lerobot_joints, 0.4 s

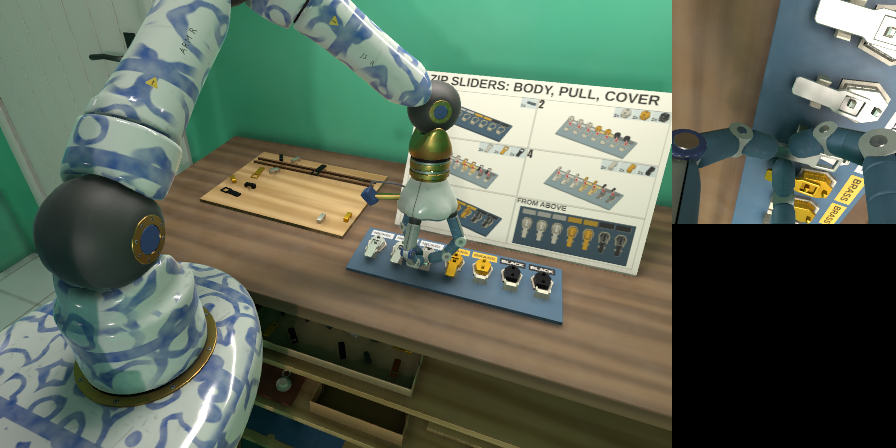R joints -8 48 -54 108 38 51 -50, 400 -256 34, -15 -7 -99, 96 -25 -13, 13, tips 0 -14 131, 12 6 132, -14 7 133. Torso joints 515. Base. Camera -166 -344 496, 76 33 -57, 39 -92 -2
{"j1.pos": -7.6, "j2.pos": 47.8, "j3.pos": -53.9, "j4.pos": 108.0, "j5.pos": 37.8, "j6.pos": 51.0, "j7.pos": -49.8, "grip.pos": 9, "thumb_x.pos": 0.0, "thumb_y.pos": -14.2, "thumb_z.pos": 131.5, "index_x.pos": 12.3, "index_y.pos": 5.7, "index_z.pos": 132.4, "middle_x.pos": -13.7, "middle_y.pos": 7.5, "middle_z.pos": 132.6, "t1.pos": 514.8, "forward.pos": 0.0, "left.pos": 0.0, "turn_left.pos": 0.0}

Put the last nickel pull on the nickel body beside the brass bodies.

{"j1.pos": -7.5, "j2.pos": 48.3, "j3.pos": -53.2, "j4.pos": 108.4, "j5.pos": 38.5, "j6.pos": 49.8, "j7.pos": -49.7, "grip.pos": 0, "thumb_x.pos": 0.0, "thumb_y.pos": -13.0, "thumb_z.pos": 132.0, "index_x.pos": 9.8, "index_y.pos": 5.7, "index_z.pos": 130.8, "middle_x.pos": -9.7, "middle_y.pos": 7.5, "middle_z.pos": 130.6, "t1.pos": 514.8, "forward.pos": 0.0, "left.pos": 0.0, "turn_left.pos": 0.0}
